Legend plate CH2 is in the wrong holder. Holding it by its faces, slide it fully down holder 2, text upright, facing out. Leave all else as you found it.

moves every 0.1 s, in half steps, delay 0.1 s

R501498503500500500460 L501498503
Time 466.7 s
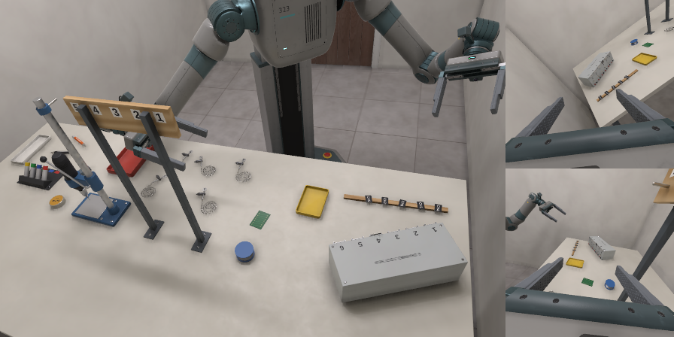C544 R441648429589532469468497405128e387679517 L620656445458540419427538557128e646689559

R516502510499498502460
R538508519500496506460
R570518530501494511460
R599526538503492516500
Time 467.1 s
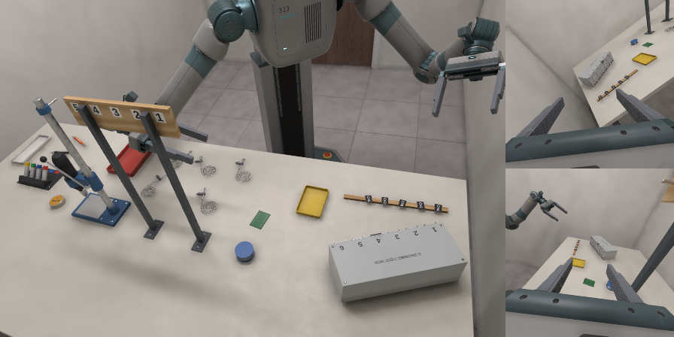C544 R445649431589533470469497405068e387679517 L620656445458540419427537557128e646689559

R620532539502490518500
R630532534502488520500
R632532522502488520500
R632530509502488520500e516484427
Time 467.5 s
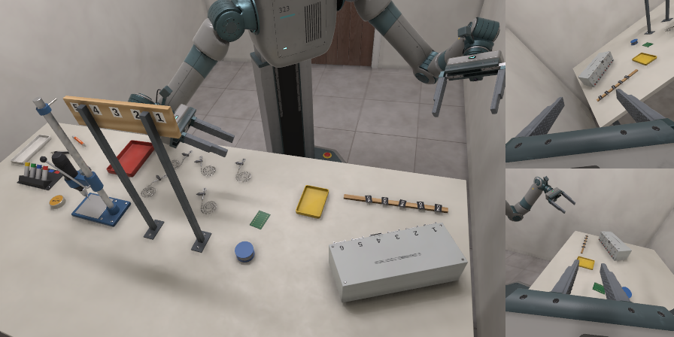C544 R466654437587544476475495403052e388680516 L620656445458540419427537557128e646689559

R633528494502488520500e528482406
R630526483502488520500e542480390
R629524470502488520500e560480379
R624522458502488520500e579484373
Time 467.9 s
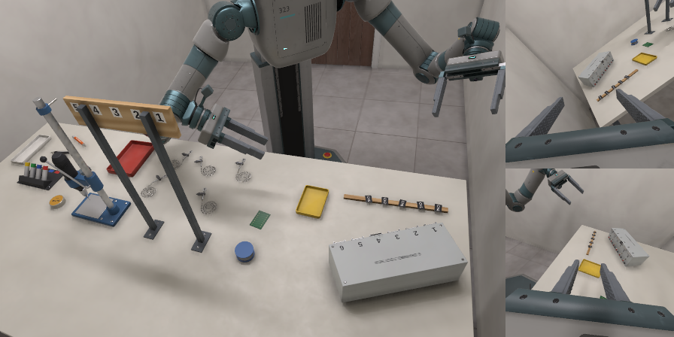C544 R489660435582555483483494402052e392677501 L620656444458540419427537557128e646689559

R622520446502490520500e598486373
R616518438502490520500e611484377
R612516430502490520500
R607516422502488520500
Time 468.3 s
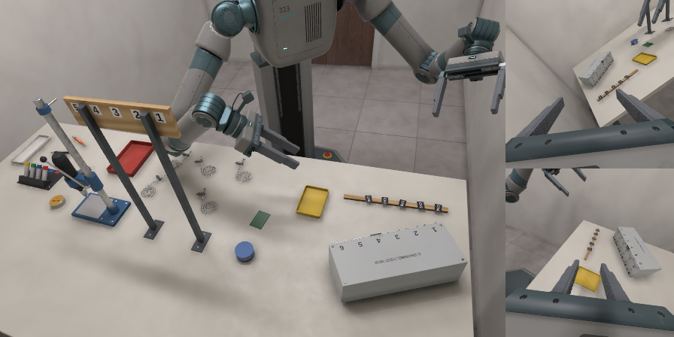C544 R508664427577563489490494401052e407674479 L620656444458540419427537557128e646689559

R601516414502488520500
R597516408502490520500
R592514402501490522500
R587514401501490522500e628442421
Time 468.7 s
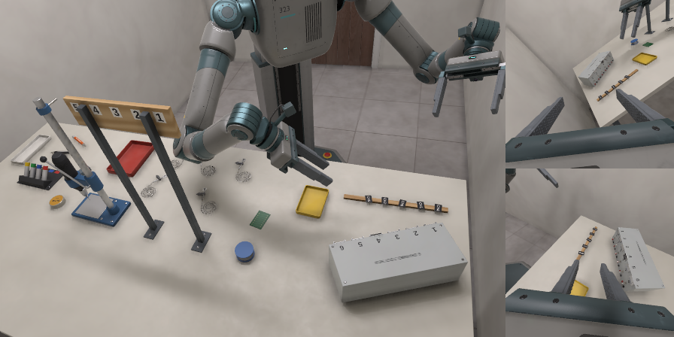C544 R528667410568573497499496400052e428668461 L620656444458540419427537557128e646689559

R582514395501490522500e629434430
R576518393502490520500e631426437
R569520395500490519500
R559524402500492519500
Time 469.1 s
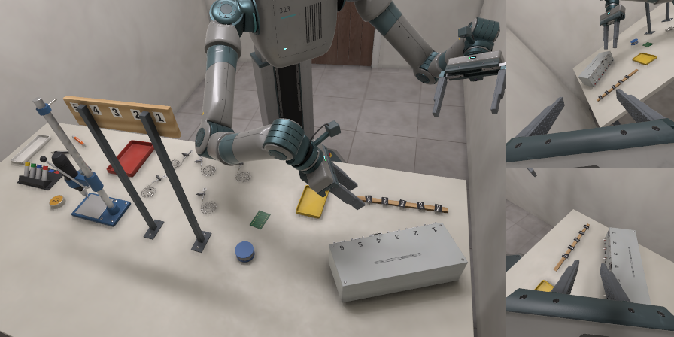C544 R541670394560580502506498400052e450657448 L620656445458540419427537557128e646689559

R545526416499494516500
R533528435498496512500
R519526458497496508500
R507520479498498506500
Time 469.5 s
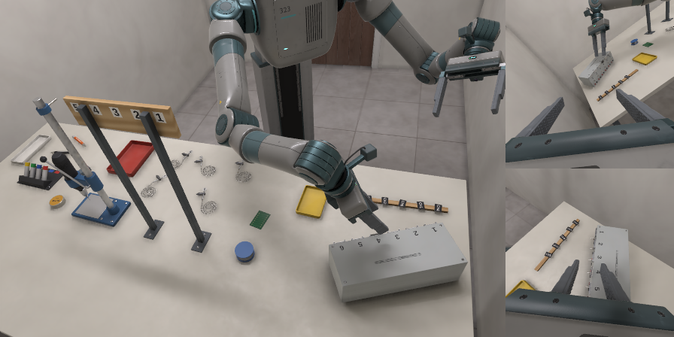C544 R551675379552585506512500401052e469643442 L621656445458540419427537557128e646689559

R501512492
hold
hold
hold
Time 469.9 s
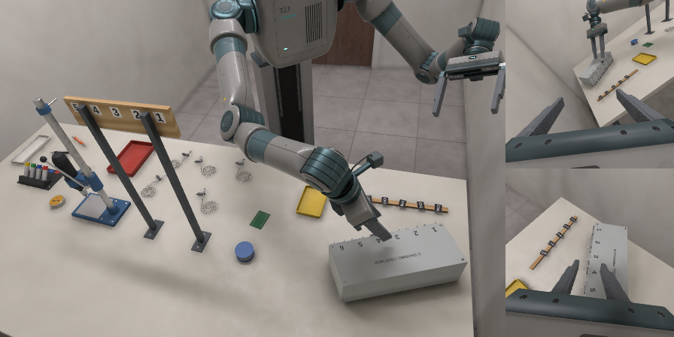C544 R552678376550587507513500401052e473640441 L620656445458540419427537557128e646689559

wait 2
R495496503
R494496504
hold
R497496503
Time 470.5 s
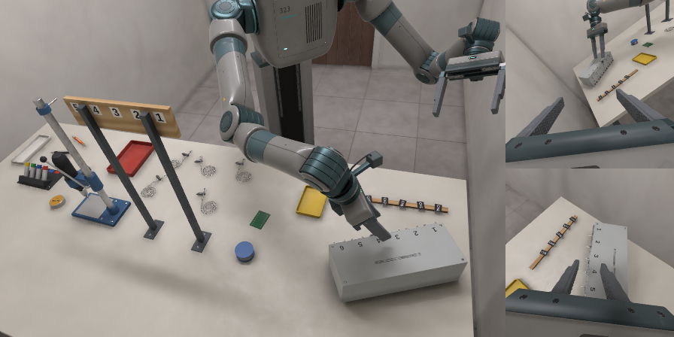C544 R552678376549587506512500401052e473640441 L620656445458540419427537557128e646689559

hold
hold
R499500504500500500460
R499510504500500500460
R499522504500500500476
